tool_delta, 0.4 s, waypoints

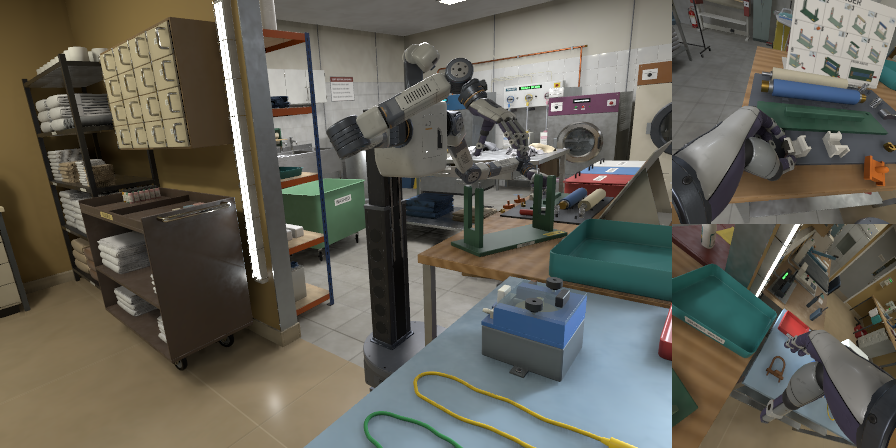R 408 120 1040, 0 100 0, 72 0 -69, 96, tips 15 -12 123, 21 106 124, 4 106 125, -13 107 122, -28 104 102. L 924 420 1870, -39 67 -63, -85 0 53, 10, tips 15 -30 124, 16 -65 125, 6 -44 72, -10 -40 64, -21 -39 57. Base. Camera 444, -2 26 97, 100 8 0

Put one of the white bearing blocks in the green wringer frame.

R500500500t500500500 L515500487500500500490t502480493i503520493m500500495r500500495l501500497 B500500500
